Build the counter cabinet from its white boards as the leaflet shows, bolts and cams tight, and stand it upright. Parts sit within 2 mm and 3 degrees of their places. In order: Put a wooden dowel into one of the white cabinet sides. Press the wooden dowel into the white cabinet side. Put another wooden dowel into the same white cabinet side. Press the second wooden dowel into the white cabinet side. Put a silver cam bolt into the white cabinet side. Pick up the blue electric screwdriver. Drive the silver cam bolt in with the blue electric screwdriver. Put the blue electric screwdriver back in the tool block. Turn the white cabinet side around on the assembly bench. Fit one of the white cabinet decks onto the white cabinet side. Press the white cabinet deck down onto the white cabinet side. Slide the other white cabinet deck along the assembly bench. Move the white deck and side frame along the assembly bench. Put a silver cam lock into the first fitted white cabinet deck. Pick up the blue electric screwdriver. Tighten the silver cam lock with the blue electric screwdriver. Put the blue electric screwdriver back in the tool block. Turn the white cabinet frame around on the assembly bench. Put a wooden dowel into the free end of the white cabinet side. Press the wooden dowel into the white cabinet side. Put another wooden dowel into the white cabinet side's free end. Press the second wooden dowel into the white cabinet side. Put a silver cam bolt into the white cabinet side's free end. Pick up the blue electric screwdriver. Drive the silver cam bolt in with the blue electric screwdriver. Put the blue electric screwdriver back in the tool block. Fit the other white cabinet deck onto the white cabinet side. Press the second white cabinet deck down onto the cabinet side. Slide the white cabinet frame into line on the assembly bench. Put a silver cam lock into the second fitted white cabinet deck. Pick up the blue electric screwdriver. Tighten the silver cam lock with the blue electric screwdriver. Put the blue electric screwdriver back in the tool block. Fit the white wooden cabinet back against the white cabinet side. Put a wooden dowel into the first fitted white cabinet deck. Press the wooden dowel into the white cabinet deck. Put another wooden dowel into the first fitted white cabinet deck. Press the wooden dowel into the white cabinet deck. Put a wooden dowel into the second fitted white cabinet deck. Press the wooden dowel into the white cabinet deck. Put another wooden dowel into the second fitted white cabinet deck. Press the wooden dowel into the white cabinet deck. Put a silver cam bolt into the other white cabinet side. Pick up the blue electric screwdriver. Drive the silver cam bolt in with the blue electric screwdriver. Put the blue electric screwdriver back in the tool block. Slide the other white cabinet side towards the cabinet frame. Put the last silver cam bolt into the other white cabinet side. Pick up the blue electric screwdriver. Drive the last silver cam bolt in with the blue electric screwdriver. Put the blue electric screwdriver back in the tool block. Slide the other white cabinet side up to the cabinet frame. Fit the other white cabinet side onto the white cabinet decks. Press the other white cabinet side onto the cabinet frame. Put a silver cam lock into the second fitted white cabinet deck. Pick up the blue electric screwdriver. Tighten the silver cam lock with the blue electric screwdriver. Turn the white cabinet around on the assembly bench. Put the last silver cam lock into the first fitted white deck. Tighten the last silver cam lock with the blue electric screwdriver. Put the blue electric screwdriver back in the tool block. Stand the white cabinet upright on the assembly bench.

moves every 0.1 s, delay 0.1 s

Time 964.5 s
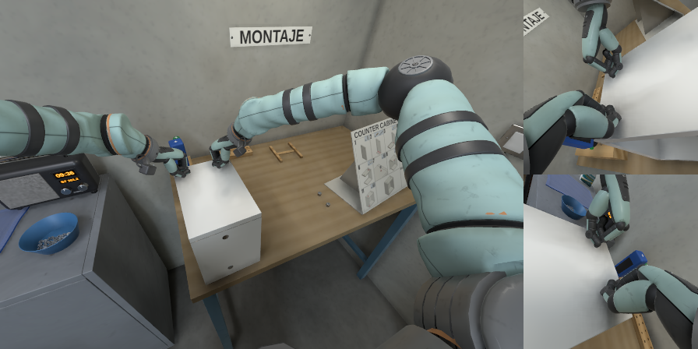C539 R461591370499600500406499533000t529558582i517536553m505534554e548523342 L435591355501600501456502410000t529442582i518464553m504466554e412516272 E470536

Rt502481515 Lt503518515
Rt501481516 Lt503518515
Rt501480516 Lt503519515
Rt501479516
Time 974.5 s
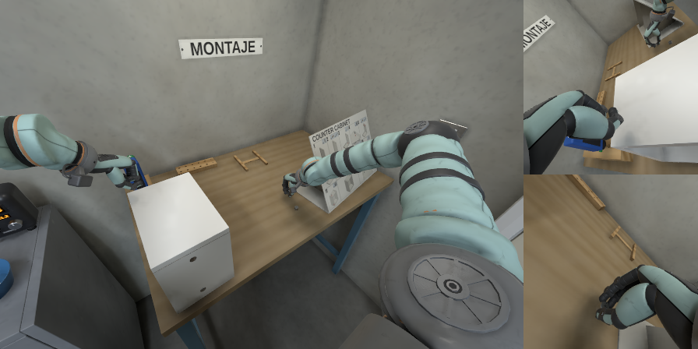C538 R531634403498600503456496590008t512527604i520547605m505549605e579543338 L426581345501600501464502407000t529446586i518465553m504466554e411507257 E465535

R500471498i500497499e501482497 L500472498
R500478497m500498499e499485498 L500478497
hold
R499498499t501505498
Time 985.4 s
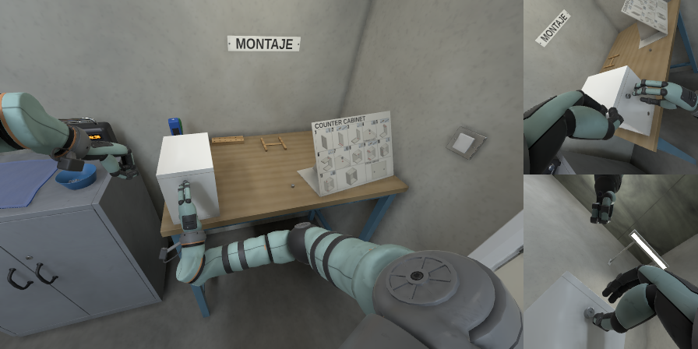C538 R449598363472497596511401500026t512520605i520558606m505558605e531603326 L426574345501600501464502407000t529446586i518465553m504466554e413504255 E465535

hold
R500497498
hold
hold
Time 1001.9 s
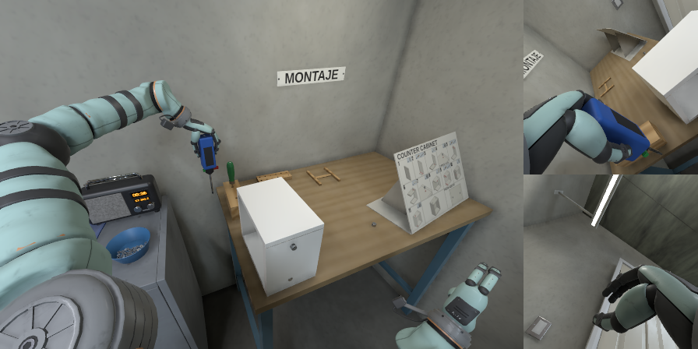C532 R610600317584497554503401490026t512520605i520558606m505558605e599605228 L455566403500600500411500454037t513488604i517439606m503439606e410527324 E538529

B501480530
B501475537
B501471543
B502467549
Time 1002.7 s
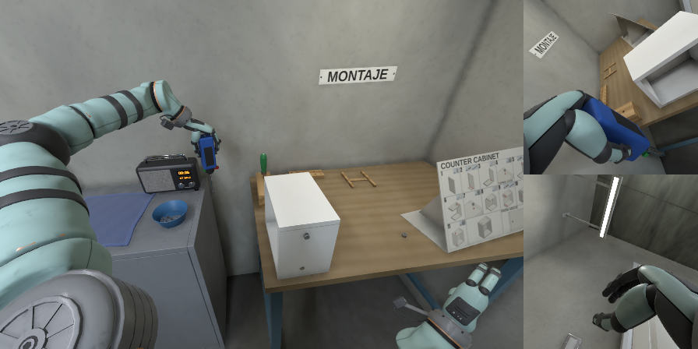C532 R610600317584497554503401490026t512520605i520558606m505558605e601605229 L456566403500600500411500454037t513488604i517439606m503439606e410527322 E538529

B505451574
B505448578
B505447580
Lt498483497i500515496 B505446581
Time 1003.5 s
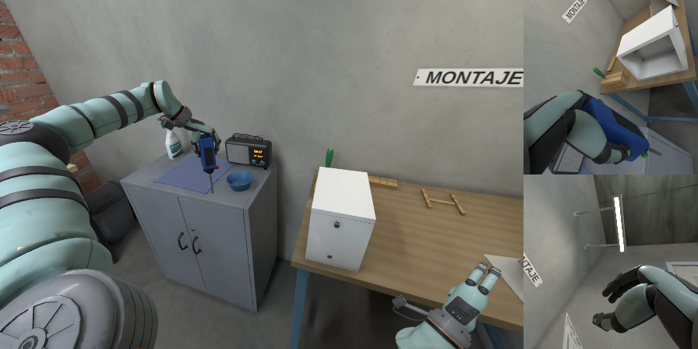C532 R610600318584497554503401489026t512520605i520558606m505558605e601605230 L455566403500600500411500454037t511488604i518439606m504438606e410528322 E538529

B505447579
Lt501483497 B504449576
B504451574
B504454570
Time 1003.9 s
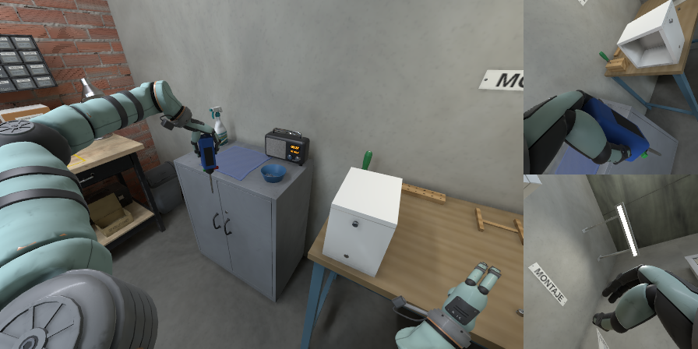C532 R610600318584497554503401489026t512520605i520558606m505558605e600605230 L455566404500600500411500454037t511488604i518439606m504438606e409528323 E538529

B504457566
B503460560
B502463555
B502467549
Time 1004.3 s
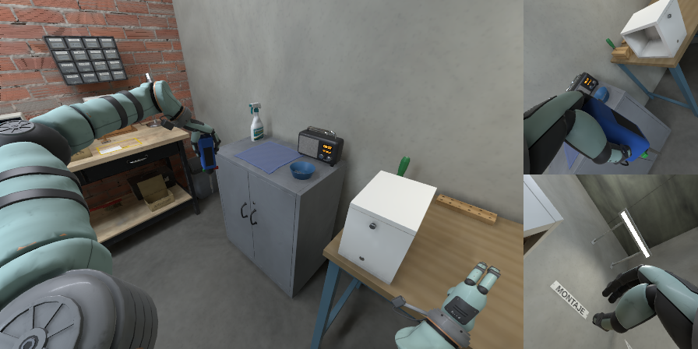C532 R610600318584497554503401490026t512520605i520558606m505558605e599605230 L455566404500600500411500454037t512488604i518439606m504438606e410528323 E538529

B502472542
B501477535
B501481529
B501486522
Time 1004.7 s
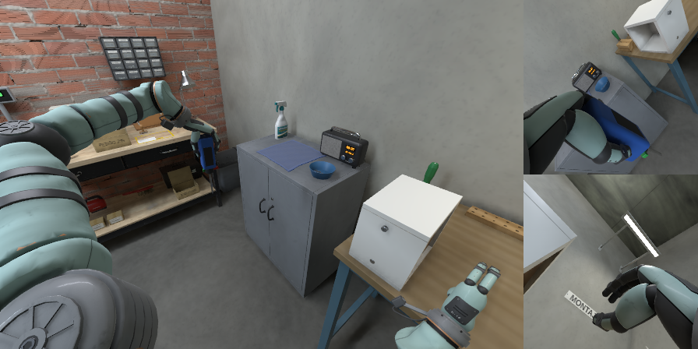C532 R610600318584497554503401489026t512520605i520558606m505558605e598605230 L455566404500600500411500454037t512488604i518439606m504438606e409528325 E538529

B500491514
hold
hold
Lt502483497m500511496
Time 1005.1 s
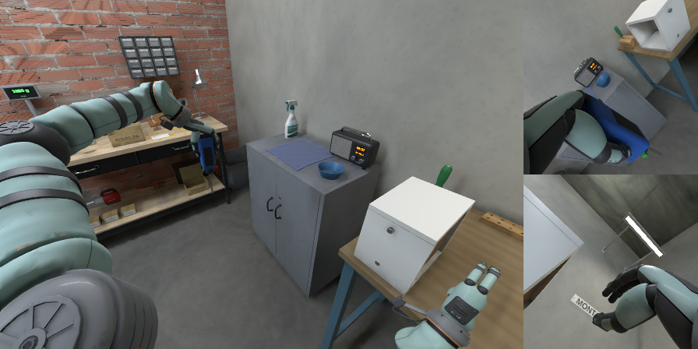C532 R610600318584497554503401489026t512520605i520558606m505558605e598605229 L455566403500600500411500454037t512488604i518439606m504438606e409528326 E538529

hold
hold
hold
hold
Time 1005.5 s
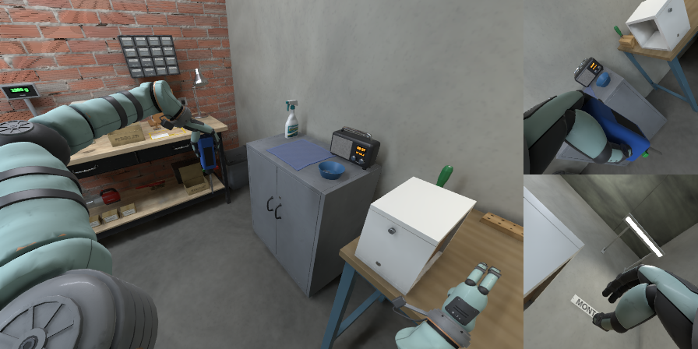C532 R610600318584497554503401490026t512520605i520558606m505558605e598605228 L455566403500600500411500454037t513488604i518439606m503439606e410527326 E538529

hold
hold
R499492500496498503500t500503500i500498500m500498500 L504496493505504499500
R499485503490495506500m500499500 L509495487511508497500
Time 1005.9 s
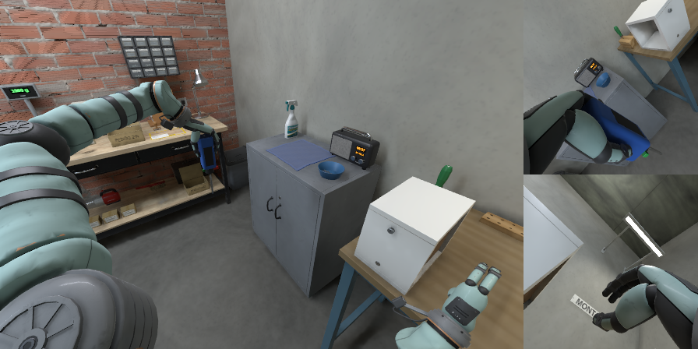C532 R610600318584498555504401490026t512520605i520558606m505558605e599604228 L455566403500600501411501455037t513488604i518439606m503439605e409528325 E538529

R497477507485492508500t501507498i500496499m500497499 L518498477516511495500
R495472511482490510500t500502500i500499500m500499500 L526503468519513495500
R493472515481490511500t500505499i500497500m500497500e521467505 L532508462520514494500
R491473518480490511500t500499500i500499500m500499500e517466510 L536512458520515494500
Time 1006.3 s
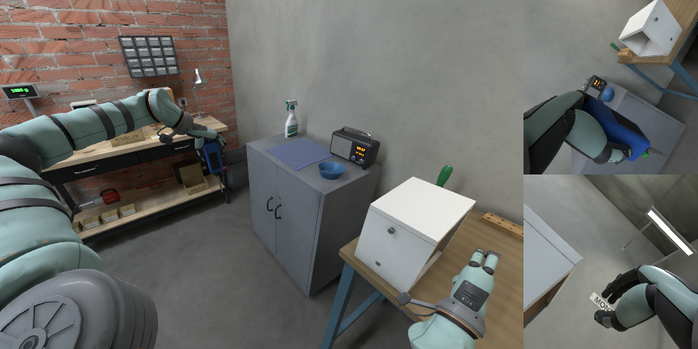C532 R608591323575523562517403515018t513525604i520556605m505556605e609592227 L465567394509596525405516473037t513488604i518439606m503439605e399531315 E538529

R491476519481490511500t500502500i500498500m500499500e513468511 L538515457520515494500
R491479519482490510500t500498500i501500500e510470512 L539515457520515494500
R492481519483491510500e507470513 L539516457519514494500t499483497
R492483518483491510500i500501500 L538516457518514494500
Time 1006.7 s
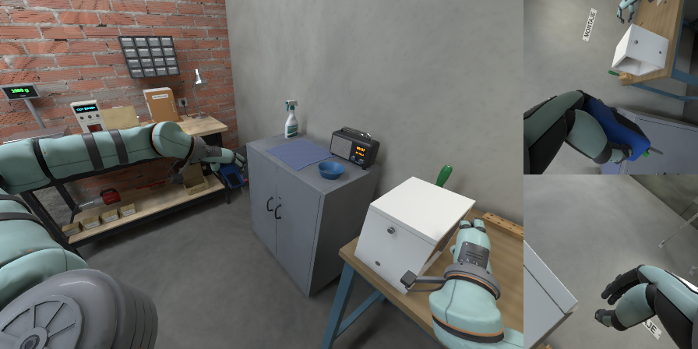C532 R603582332560551561526415545017t513526604i520554605m505555605e614579233 L482574377525583549404528501037t513488604i518439606m503439605e394533309 E538529

R493485516484492509500 L533514462516512495500
R494488515485492509500 L529512468514510496500
R493490516486492509500 L528511469513510497500e513489514
R493491517485492509500 L529511469513510497500e517490520
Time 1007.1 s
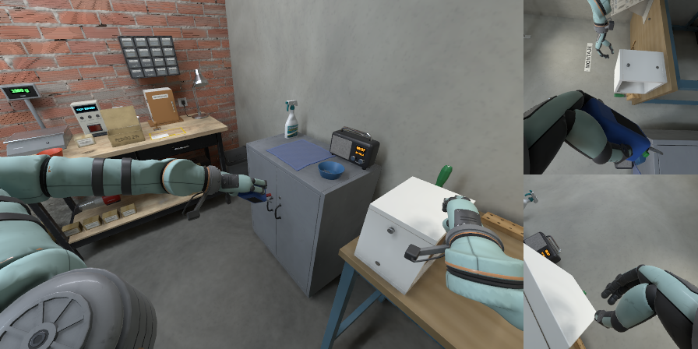C532 R600578340545572553530432567018t513524604i520555605m505555605e614567239 L496580363540568562408532524037t513488604i518439606m503439605e397531312 E538529

R493492518484492509500 L532513467514510496500
R492495518483491510500 L536516463516512495500
R492496518483491510500 L539516461518513495500
R493498517484491510500 L540518460519514495500
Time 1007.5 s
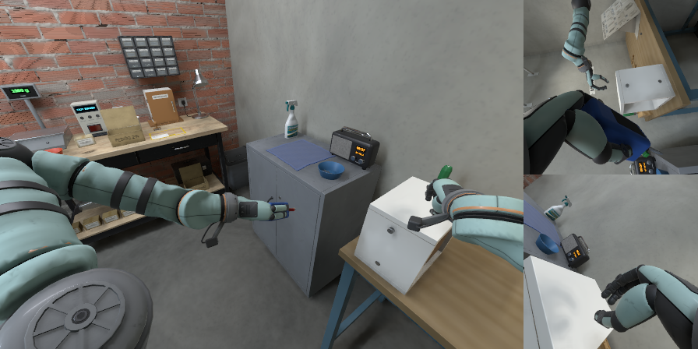C532 R596577348528589537528455585018t513524604i520555605m505555605e610557247 L511587349554550567416530545037t513488604i518439606m503439605e407534326 E538529

R494500516485492509500 L541519460520515494500
R494503516485492509500 L542519460521515494500e549532540
R494506514485492509500 L542518463521515494500
R495507511486492508500 L542517466523516494500
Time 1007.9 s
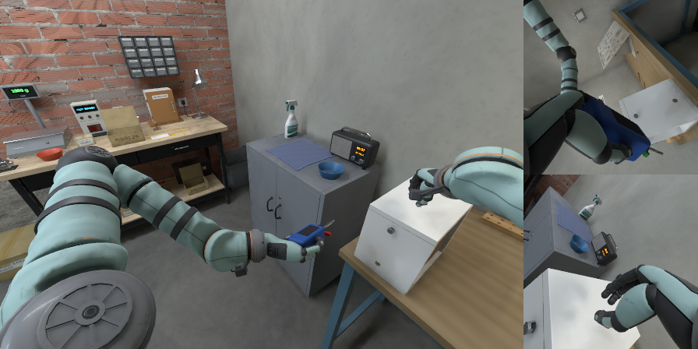C532 R593579356511598517522481596018t513524604i520555605m505555605e601552256 L529596332572524565431519570037t513488604i518439606m503439605e427549342 E538529

R497509507488494507500 L536515474521515495500
R498507504491495505500 L527509486517513496500e531513510
R499504500494497503500 L516504494511509498500
R499501498 L506500498505504499500t498483497
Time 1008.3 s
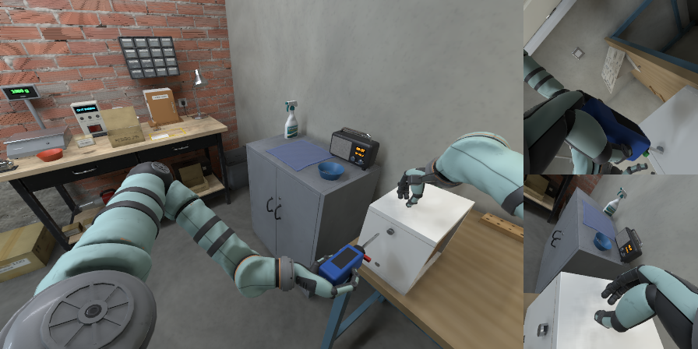C532 R591583359500600501514499599018t513524604i520555605m505555605e593551262 L543601323585501553447502585037t513488604i518439606m503439605e440556347 E538529

R499498497500500500500
hold
hold
hold
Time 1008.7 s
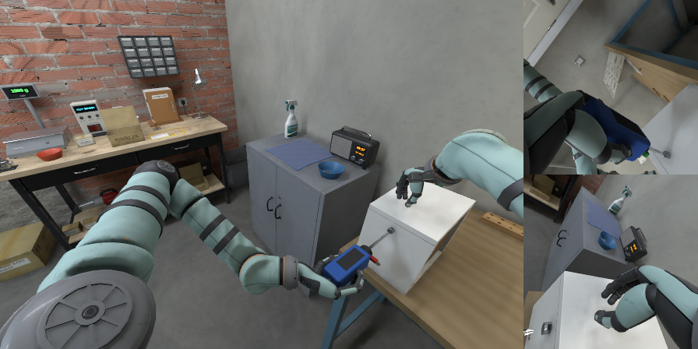C532 R590583359500600500513500599018t513524604i520555605m505555605e593550263 L544601323586500551449500586037t513488604i518439606m503439605e441556347 E538529

R501499498 L501498499
R502499497 L500498499
L500498499
hold
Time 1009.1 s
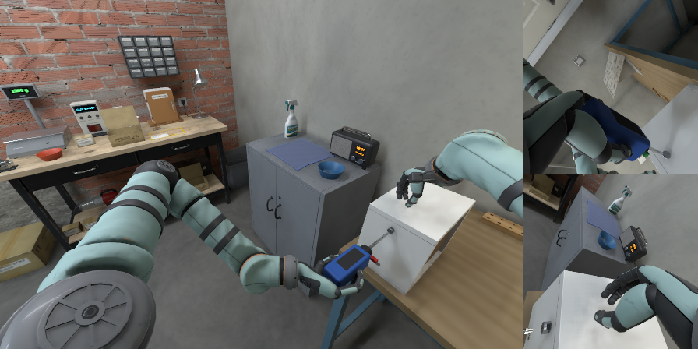C532 R591583358500600500513500599018t513524604i520555605m505555605e593551262 L544601323586500551449500586037t513488604i518439606m503439605e441556347 E538529

hold
R499507498 L500498499
R499515499
R500513499 L501499499
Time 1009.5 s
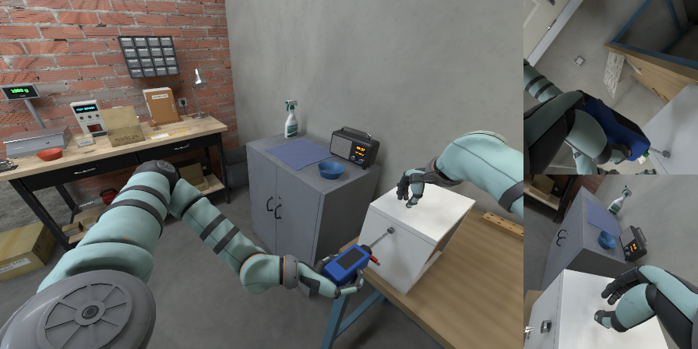C532 R591585359500600500513500599018t513524604i520555605m505555605e593553262 L544601324586500551449500586037t513488604i518439606m503439605e441556347 E538529

R500509498 L501499499
R500508497 L501498499
R500511498 L501499500
R501512499
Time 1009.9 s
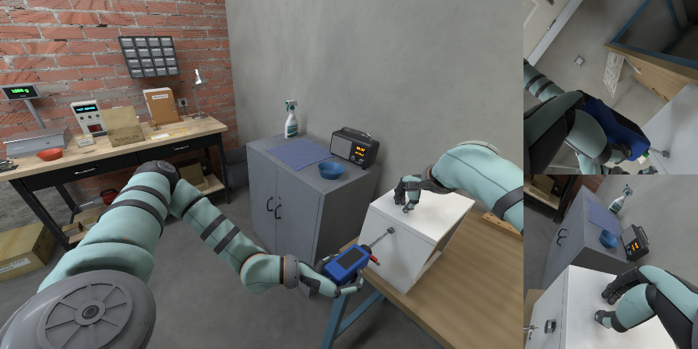C532 R591588359500600501514499599018t512525604i520556605m505555605e594554263 L545601324586499551449500586037t513488604i518439606m503439605e441556348 E538529

R501512499t501503500i500497500m500498500
hold
hold
Rt501504499
Rm500499499 L501498500
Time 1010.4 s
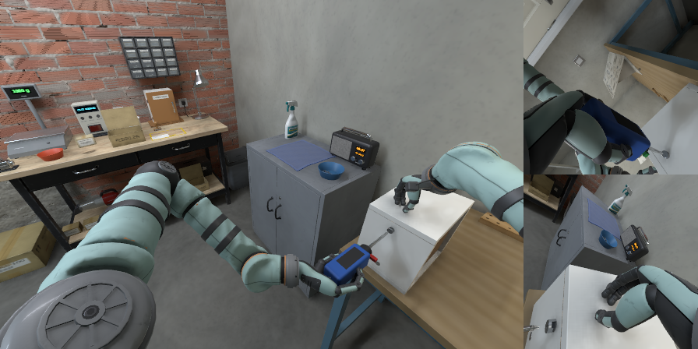C532 R591588360500600501514499599017t512525604i520556605m505553605e594554264 L545601325586500551449500586037t513488604i518439606m503439605e442556348 E538529

L502498500
L503499502
L504500502
L504500502
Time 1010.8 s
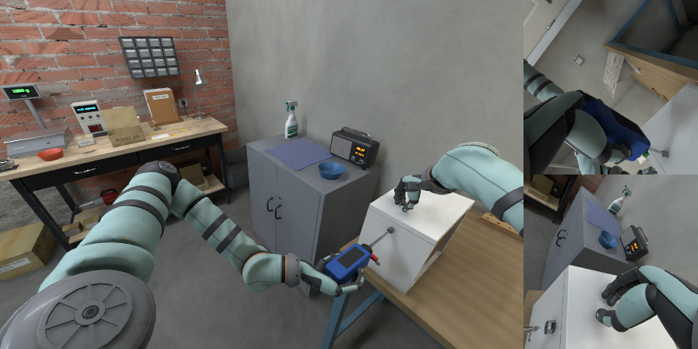C532 R591588360500600502514498599014t513527603i520555605m505552604e594554263 L546601325586500551449500586037t513488604i518439606m503439605e443557348 E538529

L504499502
L503498502
L503498502
L504498502
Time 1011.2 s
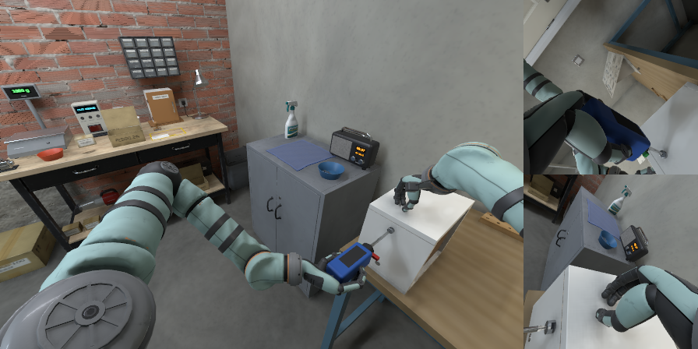C532 R591588360500600502514498599014t513527603i520555605m505552604e594554263 L547601326586500551449500586037t513488604i518439606m503439605e443557348 E538529

L505498502
L504499502
L504499502
L504498502
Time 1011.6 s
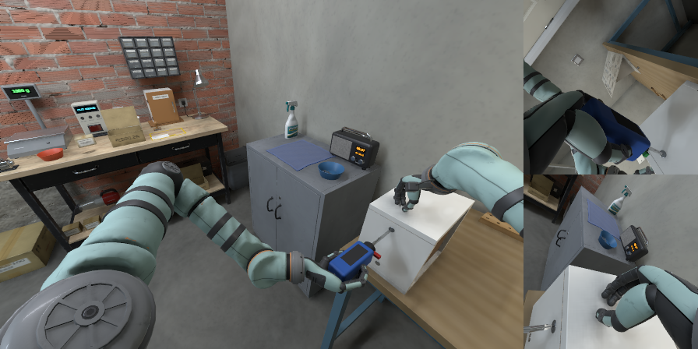C532 R591588360500600502514498599014t513527603i520555605m505552604e594554263 L548602327586500551449500586037t513488604i518439606m503439605e444557348 E538529

L505498502
L505498502
L506498503
L506498504
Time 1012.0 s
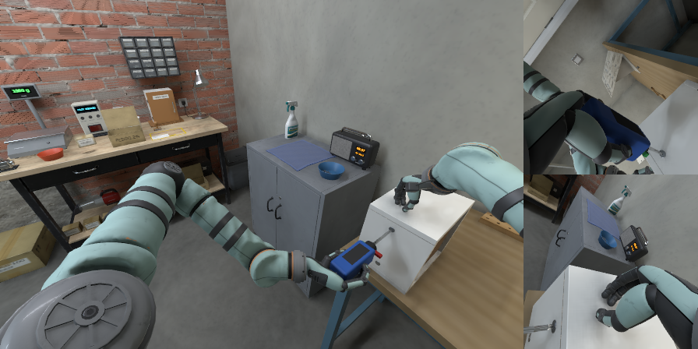C532 R592588360500600502514498599014t513527603i519555605m505552604e594554264 L549601328586500551449500586037t513488604i518439606m503439605e445557349 E538529

L507499505t497483497m501511495
L509499505
L509498505
Lt501481497i500514496m500507498
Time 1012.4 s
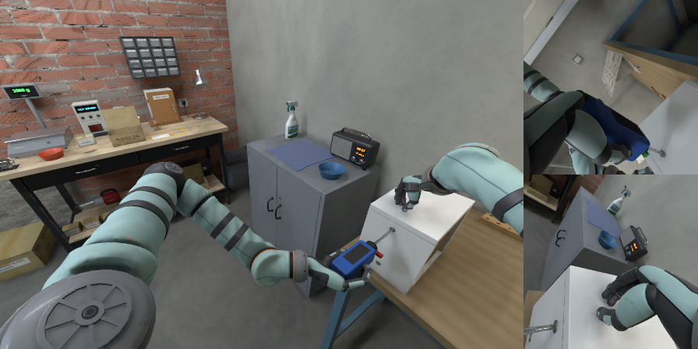C532 R592588360500600502514498599012t513529603i519555605m505552604e595554264 L550601328586500551449501586037t513488604i518439606m504439605e446557349 E538529

hold
hold
hold
hold
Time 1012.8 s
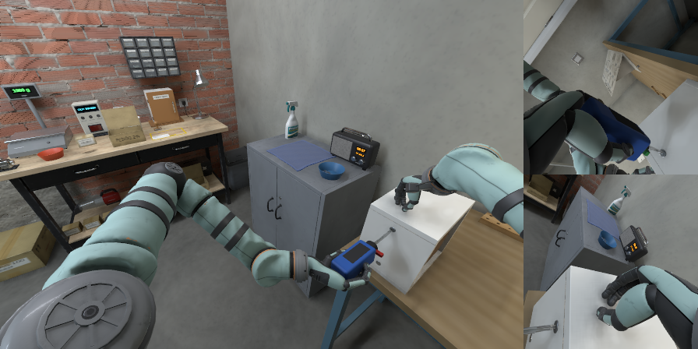C532 R592588360500600502514498599012t513529603i519555605m505552604e595554264 L550601328586499551449501586037t516488604i518439605m503439605e446558349 E538529

L507500505
L501500501
L495499496
L490500493e493494499
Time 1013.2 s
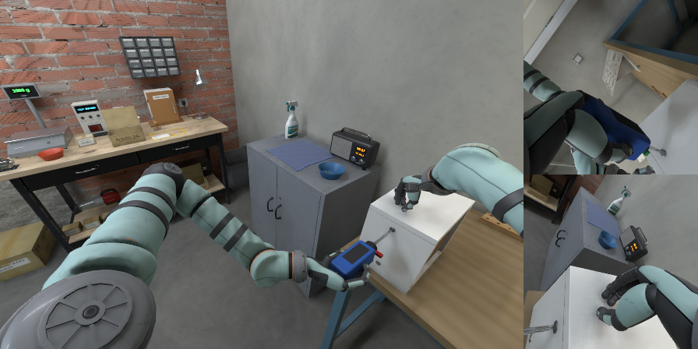C532 R591588360500600502514498599012t513529603i520553605m505552604e594554263 L548601327586499551449501586037t514488604i518439605m504439605e444558348 E538529

Ri500499500 L487499491
L491498494t500482497m500508498
hold
L502499499
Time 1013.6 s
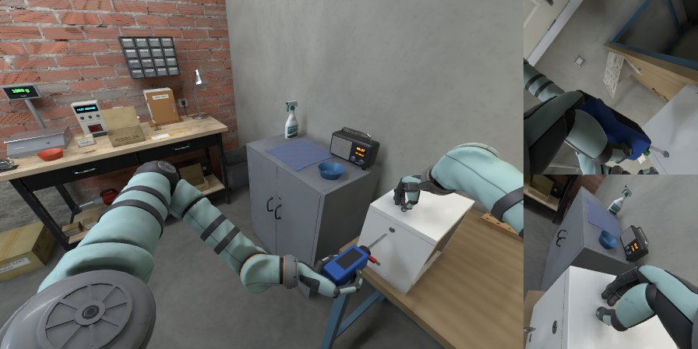C532 R591588360500600502514498599012t513529603i520554604m505552604e594554263 L544601325586500551449500586037t515488604i518439605m504439605e442556348 E538529

L502499499
R501509498
R501498498 L497499497
R501485498 L493499494
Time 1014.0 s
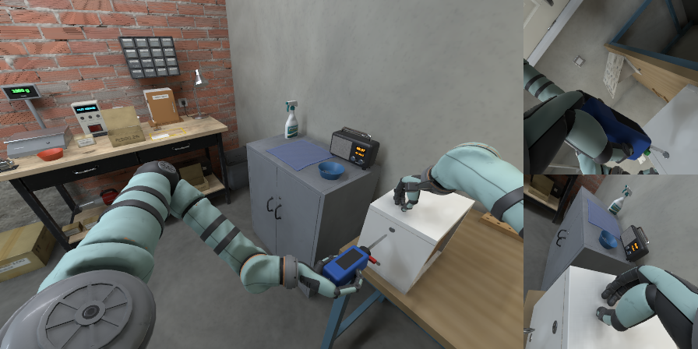C532 R591588359500600501514499599011t514529603i520553605m505552604e593554263 L544602324586500551449500586037t515488604i518439605m504439605e441556347 E538529

R501472498t499495502i500501501m500503501 L491498492
R499468496 L490497491
R498479495m500502501 L493497493
R499492496 Lt501482497
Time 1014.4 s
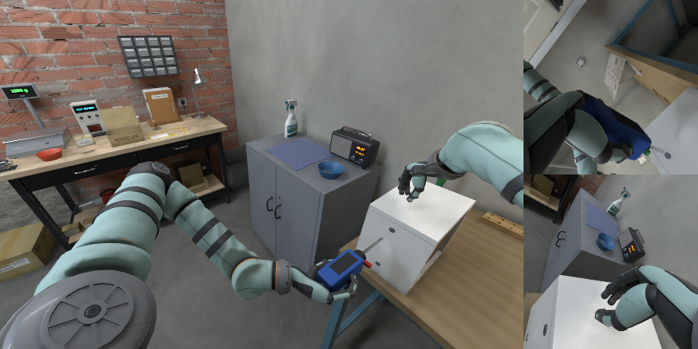C532 R591578359500600500513500599017t513525604i520554605m505555605e592548263 L540601321586500551449500586037t515488604i518439605m504439605e437556346 E538529

R501498498
hold
hold
hold
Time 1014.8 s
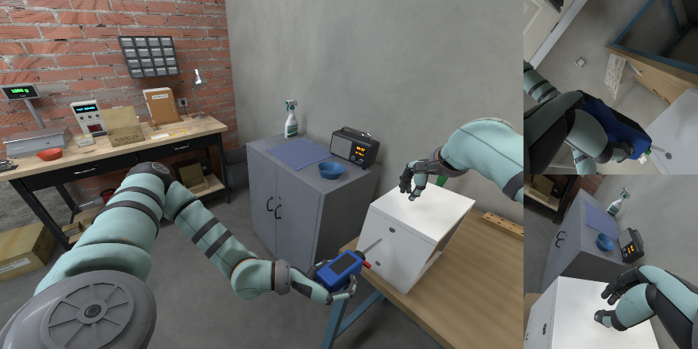C532 R591578359500600500514500599018t513524605i520554606m505555605e592548263 L540602321586500551449500586037t516488604i518439605m504439605e437556346 E538529

hold
hold
R499498497 L500498497
R498498497 L501498497
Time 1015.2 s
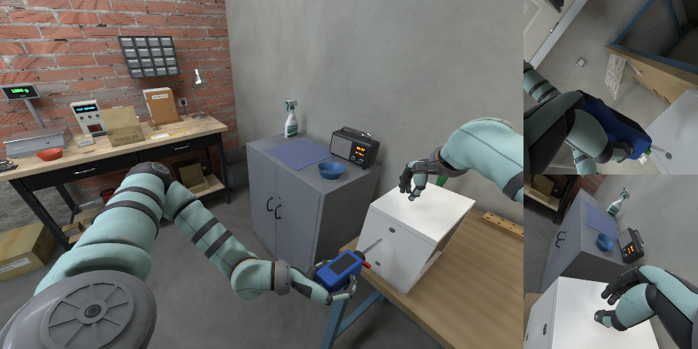C532 R591577359500600500513500599018t513524605i520554606m505555605e592548263 L540601321586500551449500586037t516488604i518439605m504439605e438556346 E538529

hold
hold
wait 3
R499498497 L500499497
hold
